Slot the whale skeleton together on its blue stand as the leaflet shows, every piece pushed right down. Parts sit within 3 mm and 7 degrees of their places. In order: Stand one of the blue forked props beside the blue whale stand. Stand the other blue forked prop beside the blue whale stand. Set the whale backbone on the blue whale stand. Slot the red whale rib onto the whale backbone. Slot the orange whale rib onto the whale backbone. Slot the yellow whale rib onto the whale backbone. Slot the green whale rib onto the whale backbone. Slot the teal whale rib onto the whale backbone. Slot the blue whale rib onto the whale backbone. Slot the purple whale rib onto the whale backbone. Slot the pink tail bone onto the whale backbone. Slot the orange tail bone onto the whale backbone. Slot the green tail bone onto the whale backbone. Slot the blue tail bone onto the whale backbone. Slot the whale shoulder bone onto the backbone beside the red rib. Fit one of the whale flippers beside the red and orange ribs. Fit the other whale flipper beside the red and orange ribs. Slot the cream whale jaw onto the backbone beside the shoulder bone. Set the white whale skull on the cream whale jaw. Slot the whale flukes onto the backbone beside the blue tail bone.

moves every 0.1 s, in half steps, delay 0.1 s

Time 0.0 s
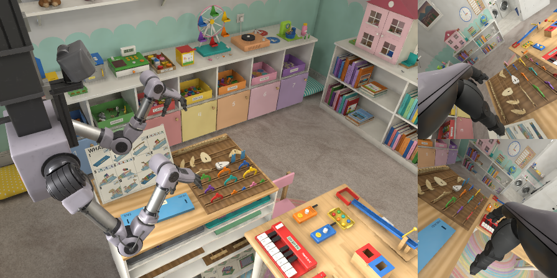C539 R478775502500600500587500550096t515488623i526605624m505606625r484606622l460602603e428782439 L461739595500600500413500451096t515512623i526395624m505394625r484394622l460398603e404751548

hold
R499490503501500497500
R497476505506498494500
R497458509511496490500
R494438513516494484500
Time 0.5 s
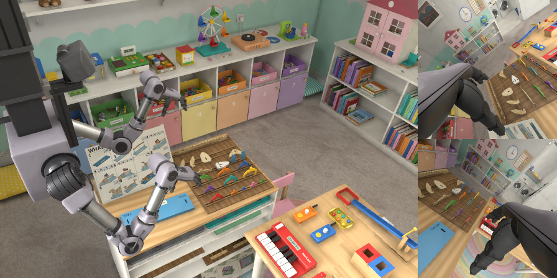C539 R478771503503600503586496550096t515488623i526605624m505606625r484606622l460602603e429781439 L461739595500600500413500451096t515512623i526395624m505394625r484394622l460398603e404751548

R492420520519492481500
R489410525522490478500
R489406525524490476500
R488404523524492476500
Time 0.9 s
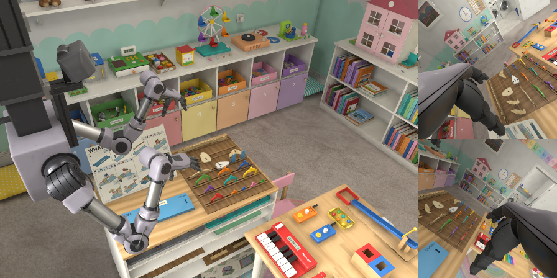C539 R477753508518597519581475553096t515488623i526605624m505606625r484606622l460602603e435778439 L461739595500600500413500451096t515512623i526395624m505394625r484394622l460398603e404751548

R489400525526490475500
R489404525526490475500
R488406523524492477500
R487404523526490477500
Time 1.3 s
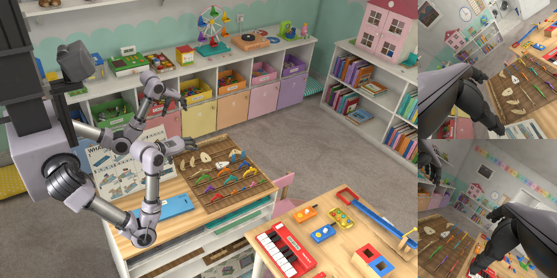C539 R475734513532588535571453552096t515488623i526605624m505606625r484606622l460602603e442772442 L461739595500600500413500451096t515512623i526395624m505394625r484394622l460398603e404751548

R487402523526490475500
R488402521526492475500
R487406519526492475500
R485406518526490475500
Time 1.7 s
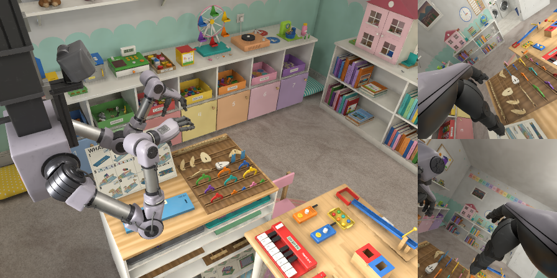C539 R472709520545570555556430545096t515488623i526605624m505606625r484606622l460602603e449766447 L461739595500600500413500451096t515512623i526395624m505394625r484394622l460398603e404751548

R483406514526490475500
R483406514526492475500
R481408512526492477500
R480406511528492476500
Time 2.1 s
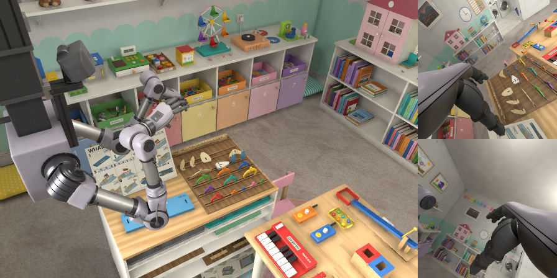C539 R469688523552550569538414533096t515488623i526605624m505606625r484606622l460602603e453759453 L461739595500600500413500451096t515512623i526395624m505394625r484394622l460398603e404751548

R480408509527492474500
R480410509526492475500
R480410509526492477500
R480408509526492477500
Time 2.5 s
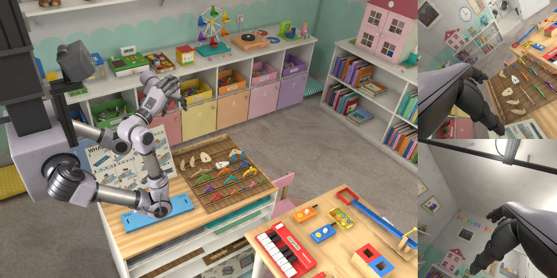C539 R464666526554525580519403517096t515488623i526605624m505606625r484606622l460602603e456754461 L461739595500600500413500451096t515512623i526395624m505394625r484394622l460398603e404751548

R481414506524492477500
R483424506523494480500
R487442504518496484500
R490460503513496489500
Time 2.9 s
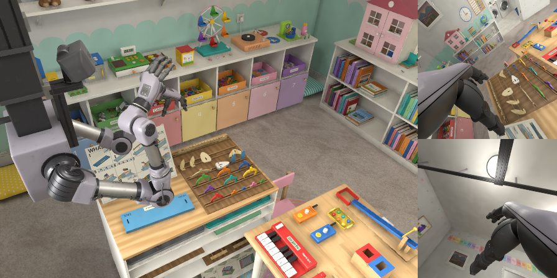C539 R460647527552503585504400501096t515488623i526605624m505606625r484606622l460602603e457748470 L461739595500600500413500451096t515512623i526395624m505394625r484394622l460398603e404751548

R496478501508498493500
hold
R500500500
hold
R500500500
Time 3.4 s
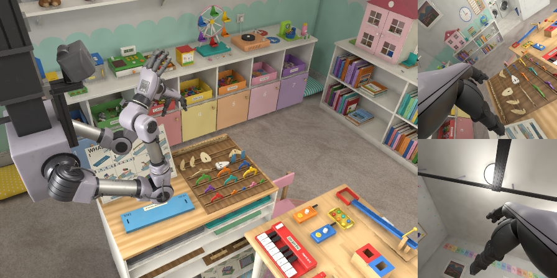C539 R459643527551496586499400496096t515488623i526605624m505606625r484606622l460602603e456746473 L461739595500600500413500451096t515512623i526395624m505394625r484394622l460398603e404751548

B502499500
B507495499
B514489497
B521484495
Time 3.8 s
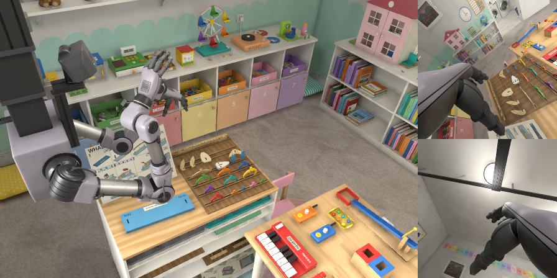C539 R461643527551496586499400496096t515488623i526605624m505606625r484606622l460602603e458746473 L464739595500600500413500451096t515512623i526395624m505394625r484394622l460398603e405751548

B527479494
B534475493
B539471492
B543467491
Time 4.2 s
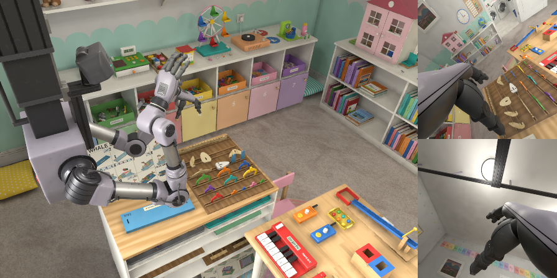C539 R475643523553496585499400496096t515488623i526605624m505606625r484606622l460602603e472746469 L479739591500600500412500452096t515512623i526395624m505394625r484394622l460398603e421751545

B547464490
B550462489
B553460489
B555458489
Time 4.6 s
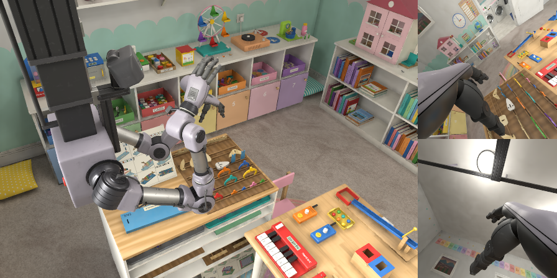C539 R506643515556496583499400496096t515488623i526605624m505606625r484606622l460602603e496746462 L511739582500600500411500455096t515512623i526395624m505394625r484394622l460398603e448751539

B555457488
B554458488
B554459489
B552461489
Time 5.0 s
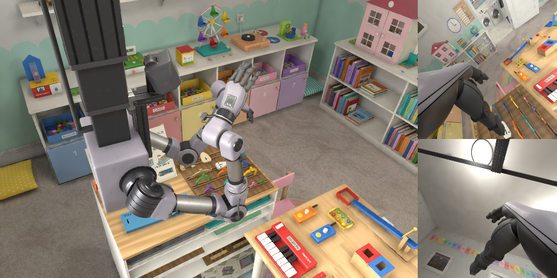C539 R537643505559496581499400496096t515488623i526605624m505606625r484606622l460602603e526746452 L545739572500600500409500458096t515512623i526395624m505394625r484394622l460398603e480751531

B549463490
B545466490
B541469491
B536473493
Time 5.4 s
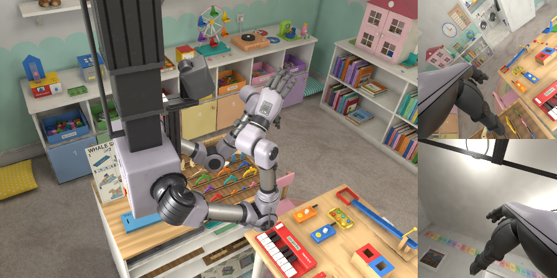C539 R564643495561496579499400496096t515488623i526605624m505606625r484606622l460602603e552746443 L575739562500600500408500461096t515512623i526395624m505394625r484394622l460398603e509751523

B531477494
B524482495
B518486496
B511491497
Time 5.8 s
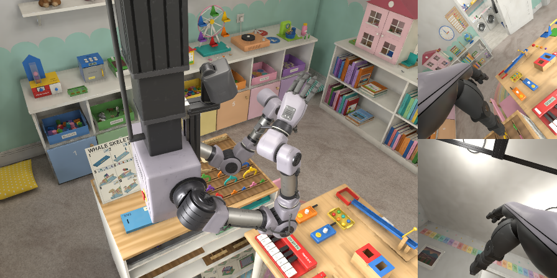C539 R580643489562496578499400496096t515488623i526605624m505606625r484606622l460602603e568746437 L591739556500600500407500463096t515512623i526395624m505394625r484394622l460398603e527751518

B504497499
hold
hold
hold
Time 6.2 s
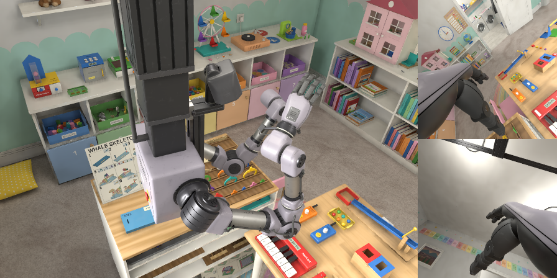C539 R582643489563496578499400496096t515488623i526605624m505606625r484606622l460602603e571746435 L593739555500600500407500463096t515512623i526395624m505394625r484394622l460398603e530751517

hold
hold
Lr501508501l500501501
Lr503538496l504520506
Lr505562470l511551497
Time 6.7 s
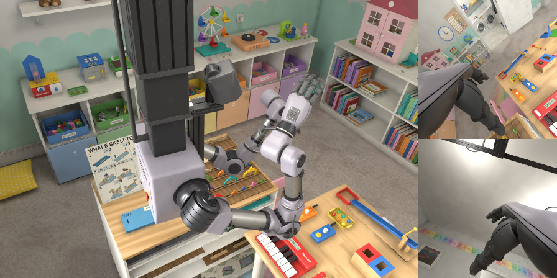C539 R582643488563496578499400496096t515488623i526605624m505606625r484606622l460602603e571746435 L594739555500600500407500463096t515512623i526395624m505394625r484395622l460398603e530751517

Lr504553450l512561470
Lr502527454l508540452
Lr500505473l502514463
hold
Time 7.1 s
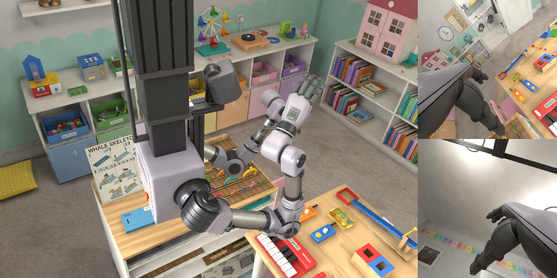C539 R582643488563496578499400496096t515488623i526605624m505606625r484606622l460602603e571746436 L594739555500600500407500463096t515512623i526395624m505394625r489460577l473463578e530751517

Lr500500496l500500495
L498504507500498500500t500497501i500503501m500503500
L494512519498492501500t500493501i499507501m500507500r500500499
L484526537496486499500t500490501i499510501m500510500
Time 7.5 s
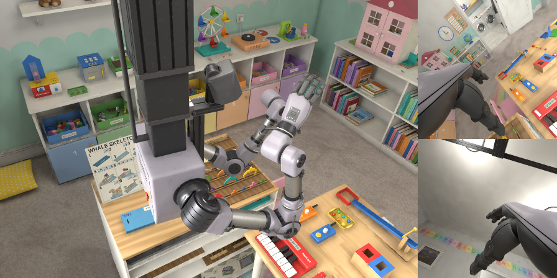C539 R582643488563496578499400496096t515488623i526605624m505606625r484606622l460602603e571746435 L594739555500600500407500463096t515512623i526395624m505394625r489460567l473463561e530751517

L478538555494480500500t500489501i499510500m500511500
L472548570492474501500t500490500i499509500m500511500
L468552578492470501500t500490500i499510500m500511500
L465558581492466501500t500489500i499510500m500511500
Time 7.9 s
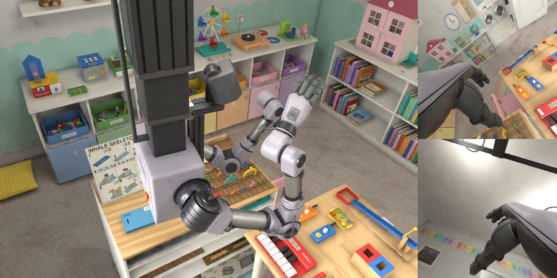C539 R582643488563496578499400496096t515488623i526605624m505606625r484606622l460602603e571746435 L589747566500600495414498450076t515499625i525408626m505407625r489460566l473463560e526758526

L466560578494464502500t500489500i499510500m500511500
L466564572494464502500t500489500i499510500m500511500
L468564565496464501500t500490500i499511500m500511500
L471560554501464502500t500491500i499511500m500511500
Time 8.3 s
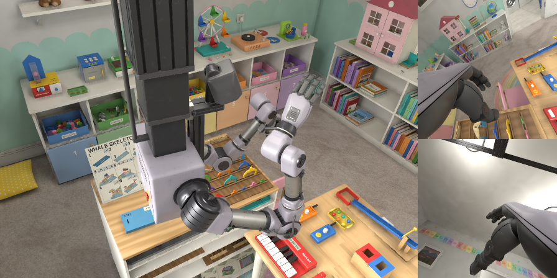C539 R582643488563496578499400496096t515488623i526605624m505606625r484606622l460602603e571746435 L582760583501599490430493429050t515486625i523421626m505421625r489460566l473463560e516766538

L473558547501462504500t500490500m500511500
L474560544501462504500t500491500i499506500m500505500
L475558540503464503500t500496500i500505500m500504500
L474560538503464503500i500502500m500501500
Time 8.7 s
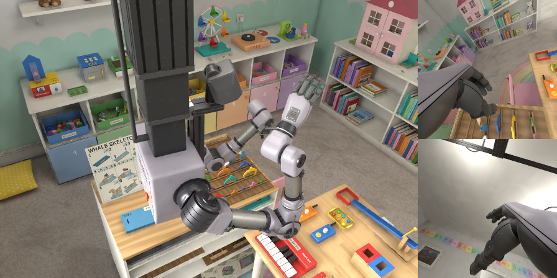C539 R582643488563496578499400496096t515488623i526605624m505606625r484606622l460602603e571746435 L576773594502599489453492412026t515474625i522432626m505434625r489460566l473463560e509771542

L475560533503464503500t500495499i500504499m500504499r500500499l500499499
L475558533505462503500t500498500i500501500m500501500r500499500
L473558534505462503500r500499500
L473558532503464503500r500500501
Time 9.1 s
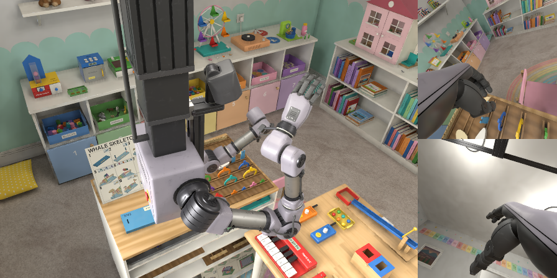C539 R582643488563496578499400496096t515488623i526605624m505606625r484606622l460602603e571746435 L570786602503600492479493402019t515470624i522436625m505437625r489460566l473462559e504775543

L473558532503464503500m500499500
L474558531505464503500
L474558529505464503500
L472558530503462503500
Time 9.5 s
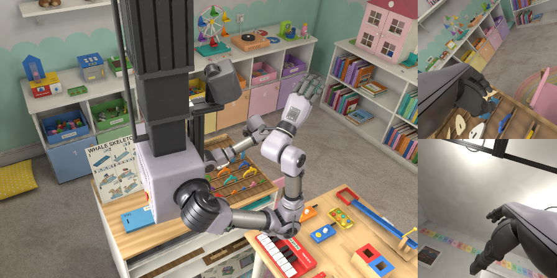C539 R582643488563496578499400496096t515488623i526605624m505606625r484606622l460602603e571746435 L565799610502600496507495400020t515471625i522436626m505436625r489460567l473462559e500776545

L472558530503462503500
L473554528505466503500
L474550525505470503500
L481542519503476501500
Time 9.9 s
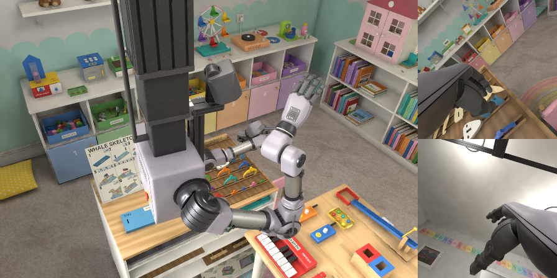C539 R582643488563496578499400496096t515488623i526605624m505606625r484606622l460602603e571746436 L559812616501600499534498406021t515471625i522436626m505436625r489460567l473462559e500776547

L490536509500486500500
L497524503
L500510500
L500502500
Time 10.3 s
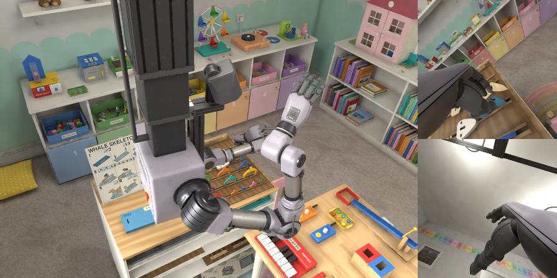C539 R582643488563496578499400496096t515488623i526605624m505606625r484606622l460602603e571746436 L556819619500600499545499411021t515471625i522436626m505436625r489460567l473462559e500775549

hold
hold
L502512499
L502524499502500499500
